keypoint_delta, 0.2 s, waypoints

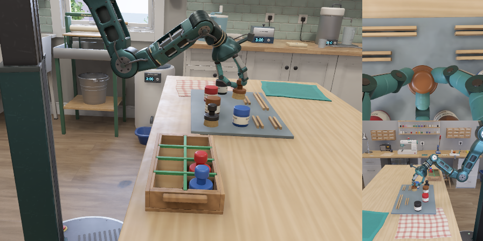R 209 256 1072, 49 87 -2, -47 24 -85, 23, tips 0 -21 152, 18 10 153, -15 9 152. Base. Camera 1251, 2 35 93, 100 -4 0

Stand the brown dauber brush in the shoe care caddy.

R500500500493504487507497513t500510496i487493494m511494494 B500500500
